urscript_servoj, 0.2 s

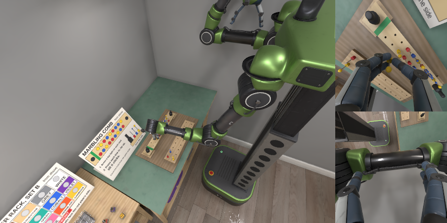R joints 0 78 130 0 112 0, 260 -219 1526, 0 0 -100, 100 0 0, 126, tips 0 -75 146, 12 74 147, -12 74 147. L joints 22 13 88 36 -83 117, 565 346 916, -1 0 -100, 74 -68 -1, 1, tips 0 10 145, 12 -8 147, -12 -9 146. Torso joints 726. Base. Camera 77 759 1898, 42 -50 -76, -83 -55 -9
servoj([-0.0064, 1.3689, 2.2661, -0.0037, 1.9510, 0.0042]) # right
rq_move(0) # right
set_thumb([0.000, -0.075, 0.146]) # right
set_index([0.012, 0.074, 0.147]) # right
set_middle([-0.012, 0.074, 0.147]) # right
servoj([0.3820, 0.2301, 1.5373, 0.6226, -1.4529, 2.0452]) # left
rq_move(252) # left
set_thumb([0.000, 0.010, 0.145]) # left
set_index([0.012, -0.008, 0.147]) # left
set_middle([-0.012, -0.009, 0.146]) # left
set_torso([0.726])
set_base([0.000, 0.000, 0.0000])

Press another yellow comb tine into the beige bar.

servoj([-0.0065, 1.3693, 2.2666, -0.0037, 1.9500, 0.0043]) # right
servoj([0.3481, 0.3406, 1.3011, 0.6370, -1.3389, 1.9752]) # left
rq_move(255) # left
set_thumb([0.000, 0.006, 0.144]) # left
set_index([0.012, -0.005, 0.145]) # left
set_middle([-0.012, -0.006, 0.145]) # left
set_base([0.000, 0.000, 0.0002])
